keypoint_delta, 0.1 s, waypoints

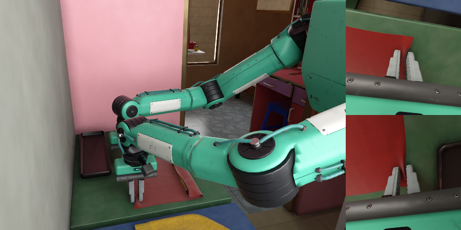R -144 514 831, 0 100 -1, -96 0 -27, 13. L -94 514 656, -1 100 -1, -96 -1 -27, 13. Base. Camera 1287, 1 37 93, 100 -2 0

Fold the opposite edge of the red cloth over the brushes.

R504503502490501496508501502 L503503501510501502492500497 B500501500
